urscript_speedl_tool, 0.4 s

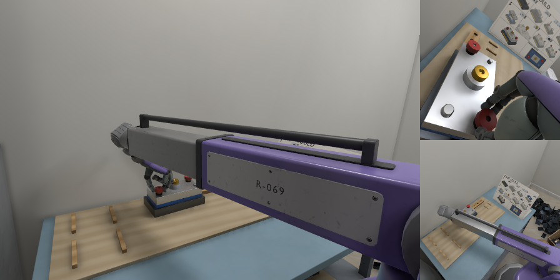R -169 366 782, -1 100 1, 95 1 31, 23, tips 15 28 121, 24 65 123, 7 66 123, -8 28 65, -17 31 56. Base. Camera 473, 1 23 97, 100 -4 0

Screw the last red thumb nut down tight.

speedl(in_tool([-0.001, -0.002, 0.000, -0.01, 0.01, 0.56]), a=5)
rq_move(234)
set_thumb([0.000, 0.000, 0.000])
set_index([0.000, 0.000, 0.000])
set_middle([0.000, 0.000, 0.000])
set_ring([0.000, 0.000, 0.000])
set_little([0.000, 0.000, 0.000])
set_base([0.000, 0.000, 0.000])
